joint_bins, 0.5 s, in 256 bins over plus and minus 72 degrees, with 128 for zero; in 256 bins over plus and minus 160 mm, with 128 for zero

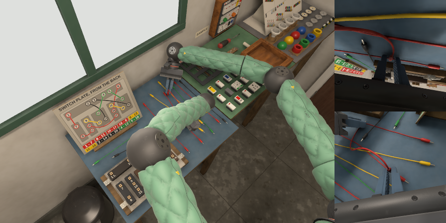R joints 86 35 -96 59 -45 93 -106, 920 -246 43, -43 57 -71, 80 60 0, 7. L joints 109 -9 -128 85 -79 96 -17, 729 -126 16, 13 70 -70, -98 18 0, 17. Torso joints 580. Base. Camera 394 245 1028, 38 -35 -86, -66 -75 2

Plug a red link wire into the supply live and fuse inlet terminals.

128 128 128 128 128 128 128 0 129 128 128 128 128 128 128 0 128 128 128 128
